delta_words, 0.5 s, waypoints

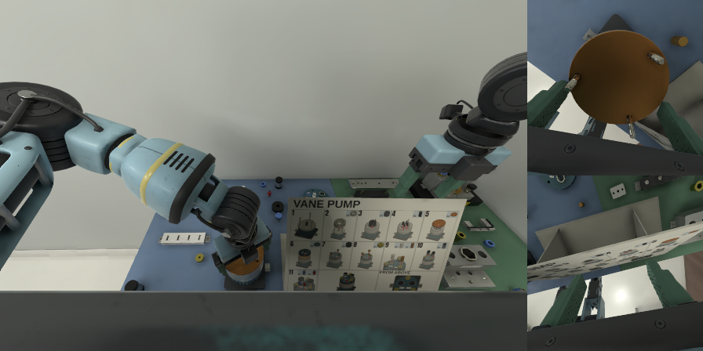R 326 301 249, 0 100 0, 100 0 -4, 75. L -46 492 186, 0 100 0, 86 -1 51, 110. Base. Head 0 46. Camera 622, 0 72 70, 100 0 0

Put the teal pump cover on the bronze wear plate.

R left 4 down 19 away 66 cw 20 open 16 L right 1 up 35 near 4 tipaway 0 B500500500
